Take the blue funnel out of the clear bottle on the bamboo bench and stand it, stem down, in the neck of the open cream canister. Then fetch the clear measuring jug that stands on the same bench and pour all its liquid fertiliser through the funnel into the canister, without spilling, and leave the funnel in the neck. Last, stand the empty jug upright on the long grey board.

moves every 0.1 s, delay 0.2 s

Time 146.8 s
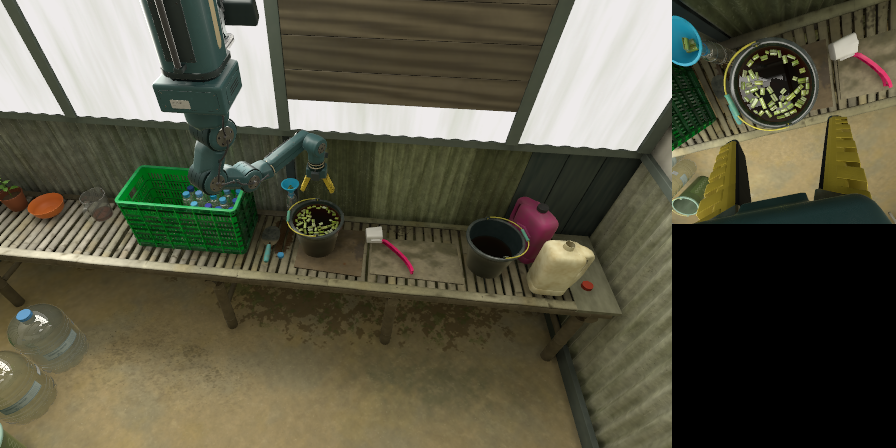C545 R475771570500600500600500491092e416714524

hold
R495502504502501500500
R488506511505502499500
R479511520508503498500
R470516528512504497500
R464519533514505497500
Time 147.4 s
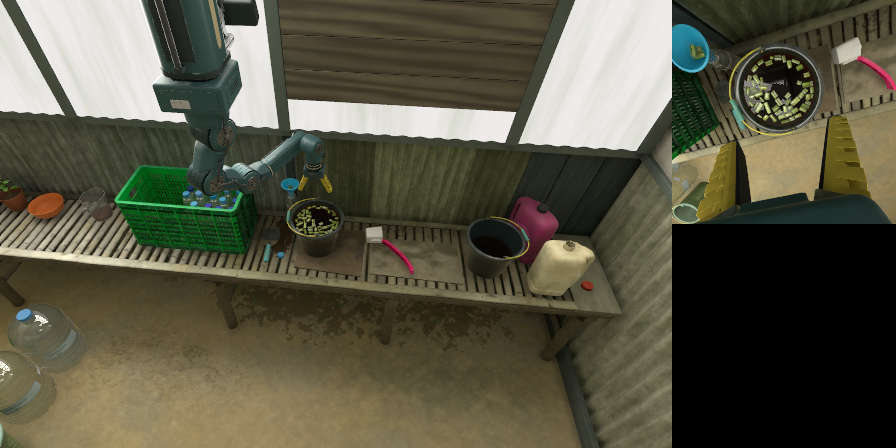C545 R469773575502600507599499488092e413715521

R462519534515505497500
R463519535516505497500
R462519534516505497500
R462519534516506497500
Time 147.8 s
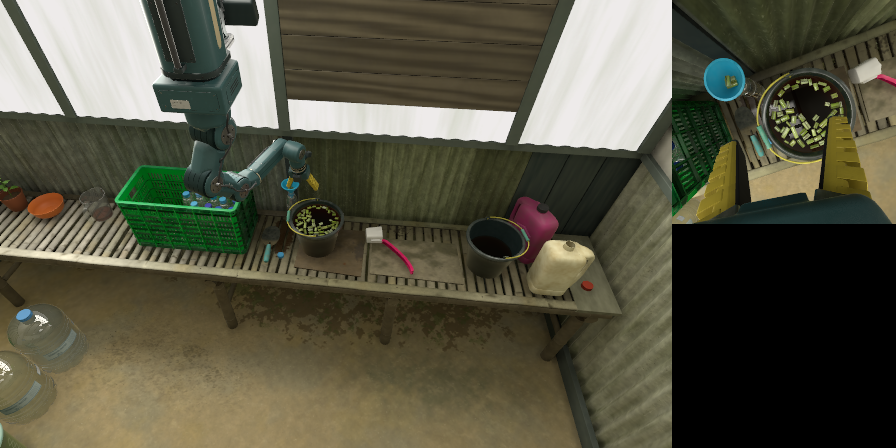C545 R453782589508596527598498480092e405719513

R463519534516506497500
R468516529514504498500
R476511522510503499500
R486506513506502499500
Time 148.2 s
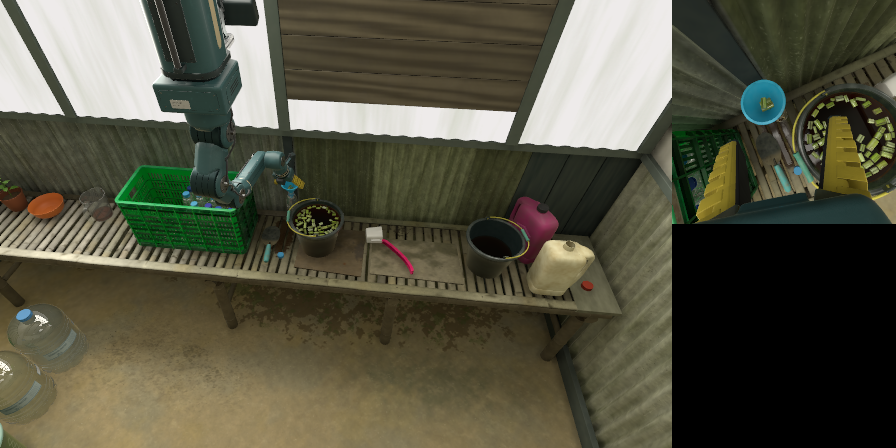C545 R438790603514588546596499472092e404722509

R495502506
hold
hold
R500502501
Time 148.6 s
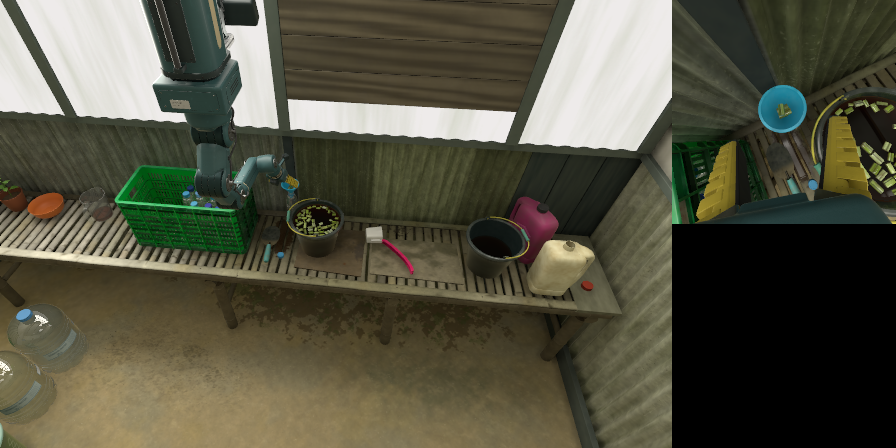C545 R434791607516585550595500470092e404723509

R503514508
R506527516501500500500
R507530521
R507528520
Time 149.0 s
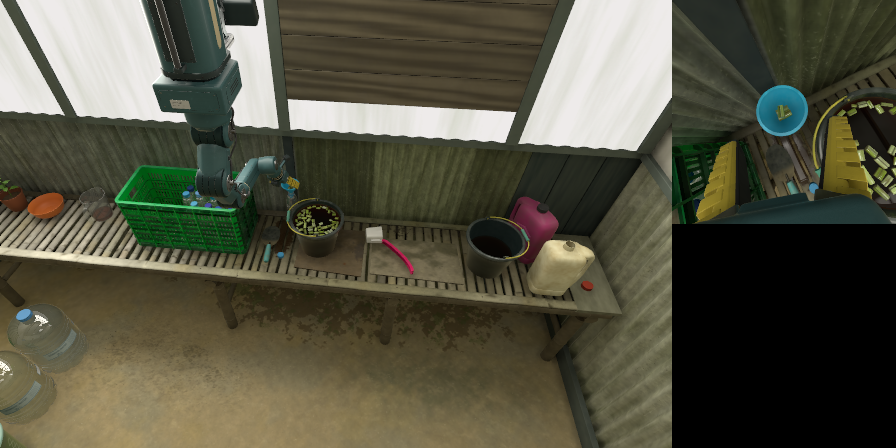C545 R435798611516585550595500470092e404725514

R507520519
R506513517
R504507514
R503504509
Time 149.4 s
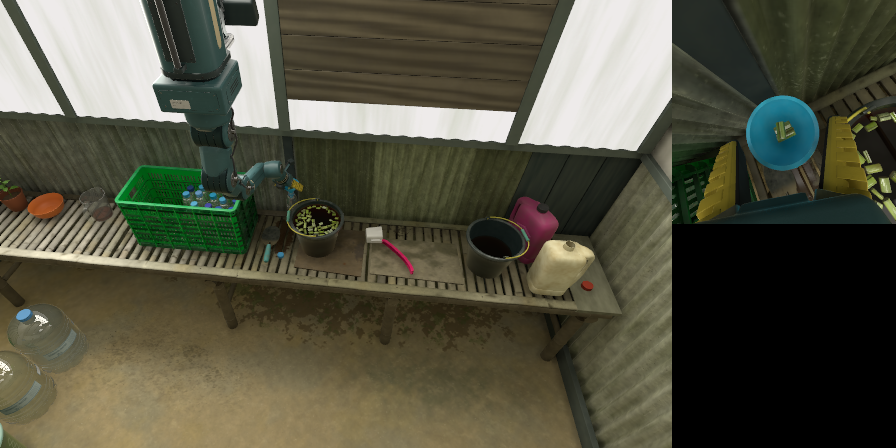C545 R438807619516585551595500470092e406726526

R502503504
hold
hold
R500499500500500500477
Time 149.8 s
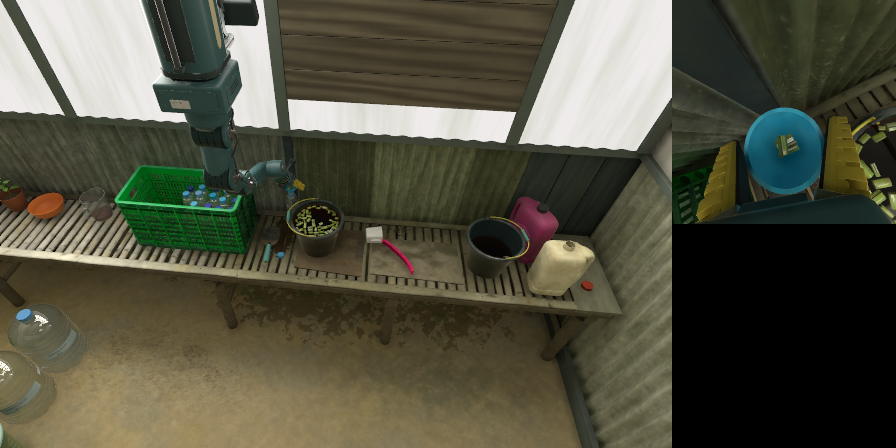C545 R439808622516585551595500470092e406726530

hold
hold
hold
hold
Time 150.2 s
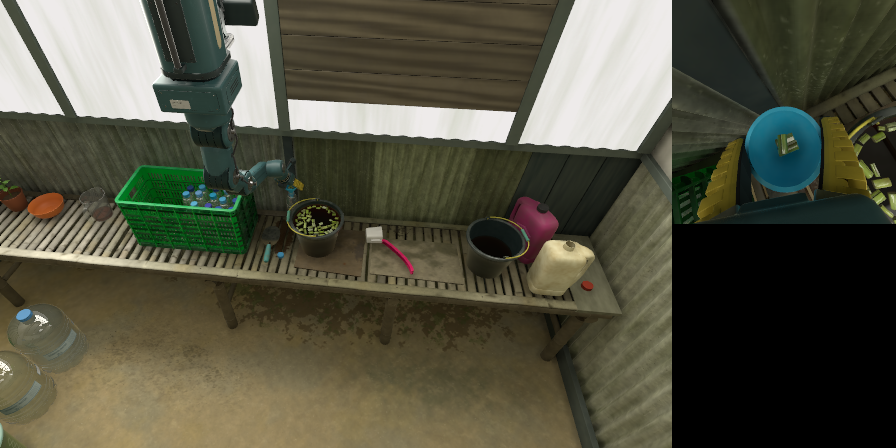C545 R439808622516585551595500470077e406726530

hold
hold
hold
R500494500
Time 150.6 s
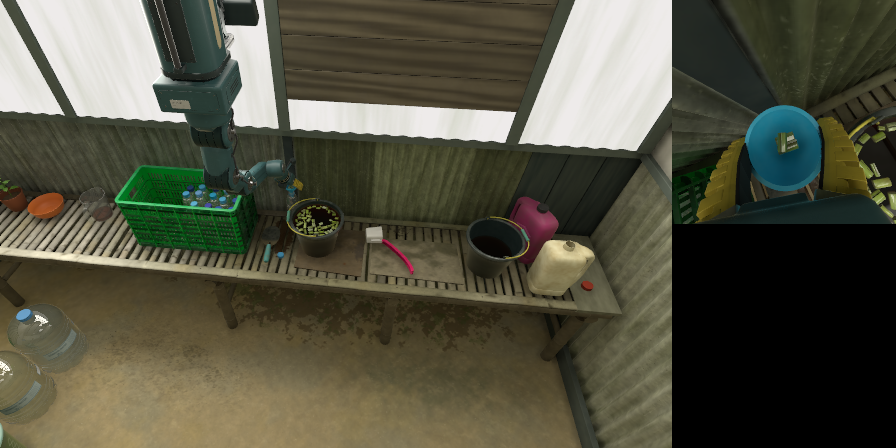C545 R439808622516585551595500470076e406726530

R499486500
R499477500
R501471500
R505467498
R510467494
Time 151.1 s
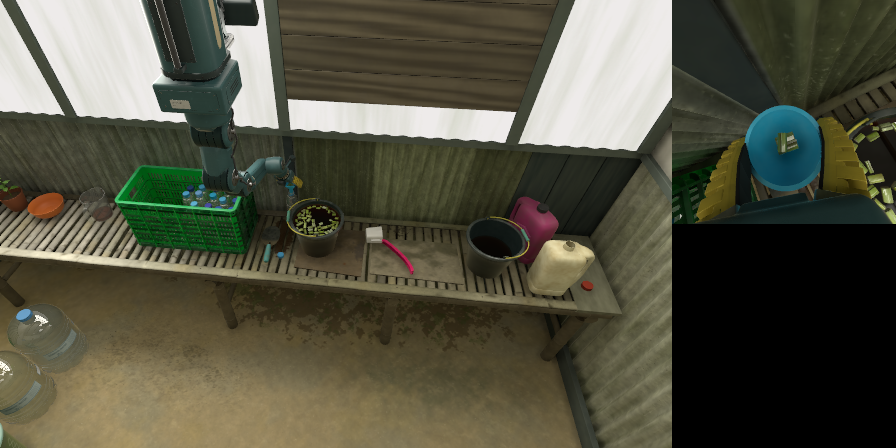C545 R439801621516585551595500470076e406725526

R525471484500502500500
R541475475500505500500
R549478470500505500500
R549480469499505500500
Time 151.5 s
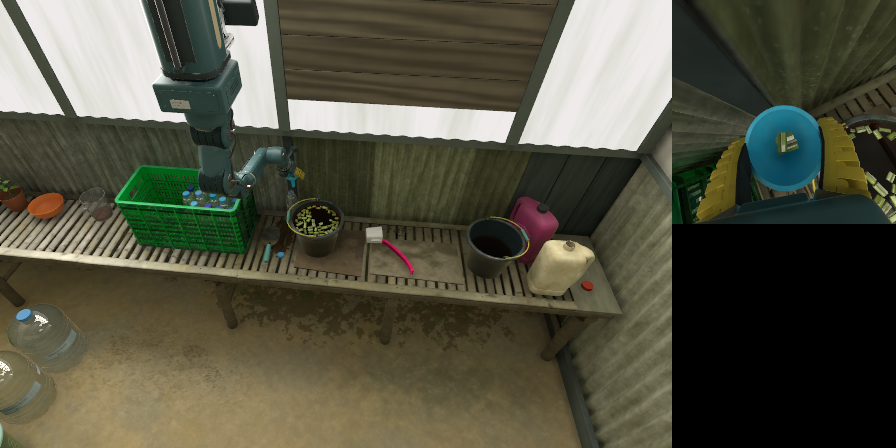C545 R447787616517584551595500468076e406722520

R546485463499506500500
R541490457499506499500
R537495451499506499500
R534498449500506500500
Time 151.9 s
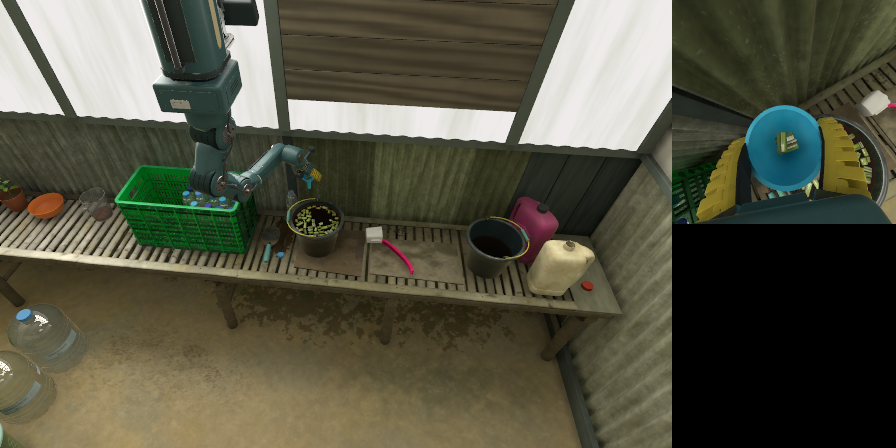C545 R467779601520585549592501461076e407721515

R533499448500506500500e496495490
R533499448499506500500
R533498448499506499500
R532499448499506499500
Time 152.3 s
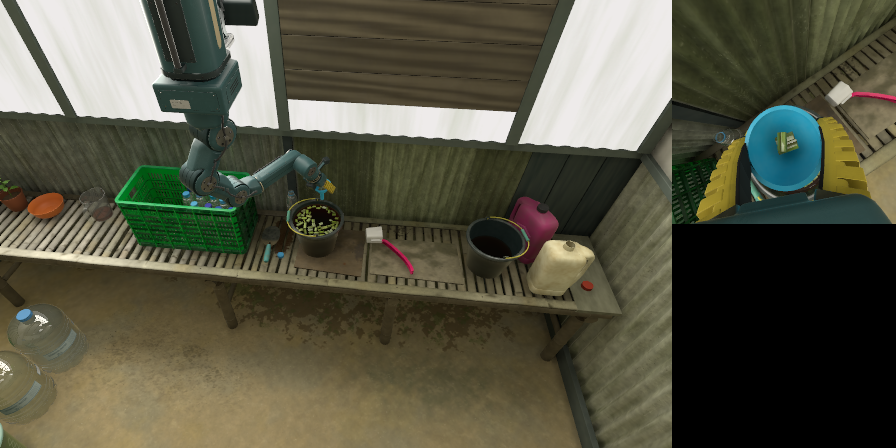C545 R483778579524585548588501453076e406719511

R533499448499506500500
R532498450499506500500
R525499460499504500500
R517500472499503500500
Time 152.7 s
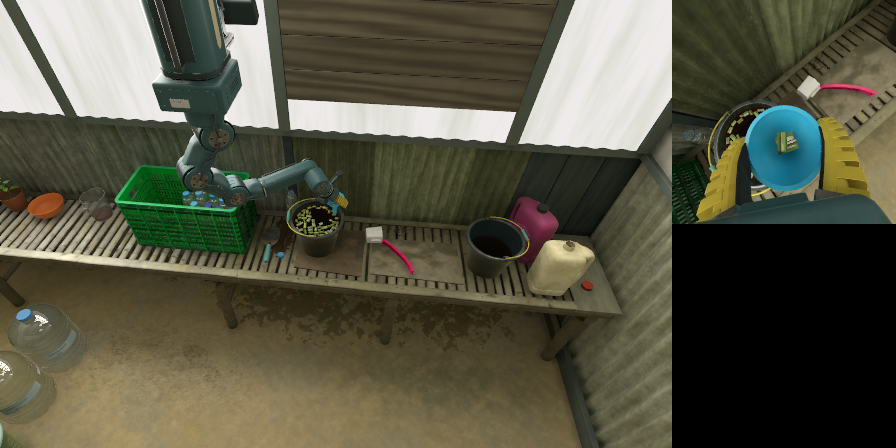C545 R497777557529585545584501446076e409719511

R509500486
hold
hold
hold
